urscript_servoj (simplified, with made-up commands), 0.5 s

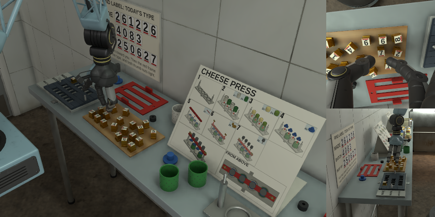R joints 6 29 23 129 -21 24 -46, 538 130 79, 1 5 -100, 18 98 5, 23, tips 0 -24 175, 30 125 157, 0 22 178, -30 125 156. Torso joints 498. Camera -25 -728 735, 59 58 -56, 71 -71 1
servoj([0.1004, 0.5077, 0.3939, 2.2586, -0.3686, 0.4122, -0.8061])
rq_move(217)
set_thumb([0.000, -0.024, 0.175])
set_index([0.030, 0.125, 0.157])
set_middle([0.000, 0.022, 0.178])
set_ring([-0.030, 0.125, 0.156])
set_torso([0.498])

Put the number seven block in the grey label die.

servoj([0.1707, 0.5477, 0.4796, 2.2479, -0.4622, 0.4387, -1.0511])
rq_move(216)
